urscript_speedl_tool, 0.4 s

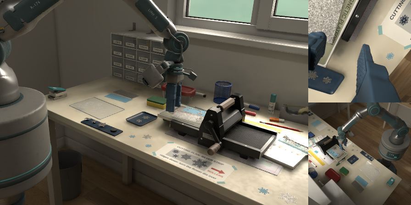R 79 446 1049, -2 99 -11, -41 -11 -91, 50. Base. Camera 558, 1 38 93, 100 -4 0

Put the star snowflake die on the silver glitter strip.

speedl(in_tool([-0.209, 0.076, 0.005, 0.01, 0.06, -0.23]), a=5)
rq_move(114)
set_base([0.000, 0.000, 0.000])
